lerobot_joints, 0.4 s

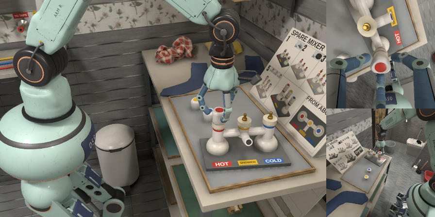R joints 11 25 96 2 52 126, 494 -97 165, 0 0 -100, -75 -66 0, 49, tips 0 -32 146, 28 16 146, -28 17 146. Torso joints 280. Base. Camera 366 -806 645, -4 84 -54, 100 1 -6
{"j1.pos": 11.1, "j2.pos": 25.1, "j3.pos": 95.7, "j4.pos": 2.1, "j5.pos": 52.0, "j6.pos": 126.1, "grip.pos": 35, "thumb_x.pos": 0.0, "thumb_y.pos": -32.2, "thumb_z.pos": 145.8, "index_x.pos": 28.3, "index_y.pos": 16.4, "index_z.pos": 146.1, "middle_x.pos": -28.3, "middle_y.pos": 16.8, "middle_z.pos": 146.1, "t1.pos": 279.7, "forward.pos": 0.0, "left.pos": 0.0, "turn_left.pos": 0.0}

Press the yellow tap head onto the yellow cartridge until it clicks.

{"j1.pos": 11.0, "j2.pos": 24.2, "j3.pos": 95.1, "j4.pos": 2.0, "j5.pos": 53.4, "j6.pos": 126.3, "grip.pos": 36, "thumb_x.pos": 0.0, "thumb_y.pos": -33.3, "thumb_z.pos": 146.4, "index_x.pos": 29.1, "index_y.pos": 16.7, "index_z.pos": 146.7, "middle_x.pos": -28.9, "middle_y.pos": 17.0, "middle_z.pos": 146.0, "t1.pos": 279.7, "forward.pos": 0.0, "left.pos": 0.0, "turn_left.pos": 0.0}
